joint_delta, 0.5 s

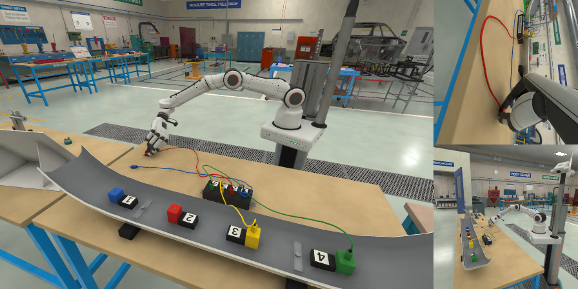R joints 52 69 50 -95 -78 33, 711 -498 19, 67 -23 -70, 33 95 0, 0, tips 21 51 177, 22 83 179, 9 62 105, -14 57 94, -30 56 84. Torso joints 564. Base. Camera 1200 372 580, -68 -55 -48, -63 77 2

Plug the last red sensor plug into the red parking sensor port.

R500504497496503500500t501518494i503481493m500500491r500501492l502502493 B500500500
